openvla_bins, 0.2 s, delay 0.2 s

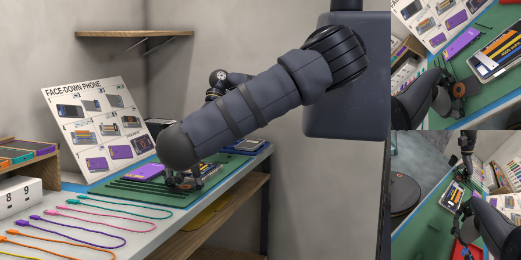R 51 45 1625, -1 98 20, -41 18 -90, 0, tips 17 40 106, 20 51 107, 7 44 69, -10 41 61, -22 40 55. L -34 162 1365, 0 98 20, 90 8 -42, 29, tips 16 -16 107, 16 -77 107, 7 -43 74, -10 -40 66, -22 -39 59. Base. Camera 1291, 0 -98 -20

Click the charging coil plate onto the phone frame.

128 128 128 128 128 128 0 128 128 128 128 128 128 128 128 128 128 128 128 128 128 128 128 128 128 128 128 128 57 128 126 128 128 130 128 128 128 128 128 128 128 128 128 128 128 128 128
